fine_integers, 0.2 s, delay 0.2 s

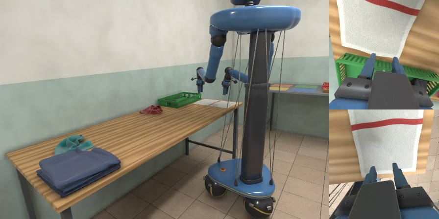R 372 -29 126, 14 5 -99, 64 -77 5, 44. L 580 146 126, -1 0 -100, -64 77 0, 45. Base. Camera -1379 1006 505, 94 -22 -26, -24 -97 -5
37166,-2869,12626,29396,10734,2381,4428,58006,14608,12608,10744,-29453,-26,4524,0,0,0

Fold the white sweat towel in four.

37159,-2763,12635,29377,10728,2375,4428,57993,14722,12595,10746,-29451,12,4524,140,-885,-545
